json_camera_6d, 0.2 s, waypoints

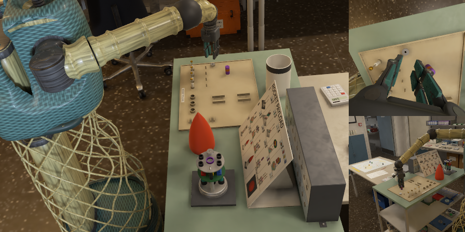R 191 -321 2182, 12 74 66, 86 25 -44, 31. Base. Camera 1349, -13 -73 -67
{"arm": {"position": [0.191, -0.321, 2.182], "rotation": [0.492, -0.625, 0.607, 0.862, 0.252, -0.439], "gripper": 0.031}, "base": [0.000, 0.000, 0.000]}

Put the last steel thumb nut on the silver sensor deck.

{"arm": {"position": [0.200, -0.321, 2.237], "rotation": [0.496, -0.632, 0.596, 0.858, 0.248, -0.451], "gripper": 0.031}, "base": [0.000, 0.000, -0.001]}
